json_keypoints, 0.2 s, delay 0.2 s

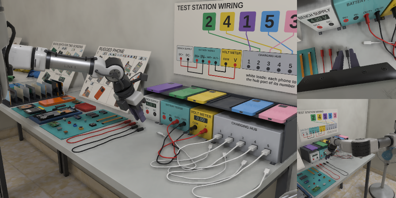R 835 38 55, 48 -14 -87, -28 -96 0, 19. Camera -11 -479 407, 84 47 -27, 49 -87 -1
{"arm": {"points": [778.1, 54.8, 159.2, 840.7, 56.2, 55.0, 829.7, 19.0, 55.1]}}

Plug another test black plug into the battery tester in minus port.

{"arm": {"points": [778.3, 57.5, 156.2, 840.8, 59.3, 51.9, 829.9, 22.1, 52.0]}}
